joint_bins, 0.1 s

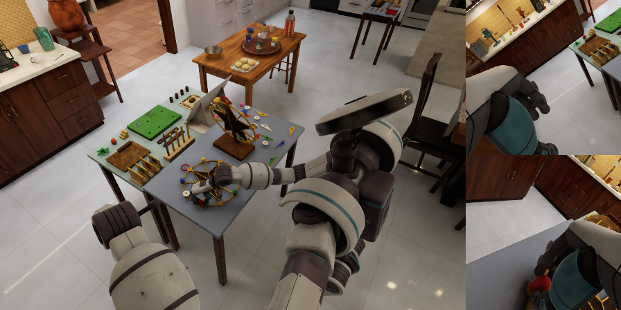R joints 38 12 -48 100 12 -70 23, 636 122 836, 7 3 -100, 87 48 7, 22, tips 22 34 153, 34 77 155, 9 76 154. L joints 77 108 -46 118 97 -66 15, 463 582 1335, 4 0 -100, -100 0 -4, 50, tips 21 -23 153, 34 -93 155, 9 -93 155. Torso joints 546. Base. Camera -61 690 2085, 44 -54 -71, -79 -62 -2

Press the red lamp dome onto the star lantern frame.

128 128 128 128 128 128 128 70 128 125 128 128 132 128 128 133 128 128 128 128 128 128 128 128 108 128 128 128 128 128 128 128 128 128 128 128 128 128
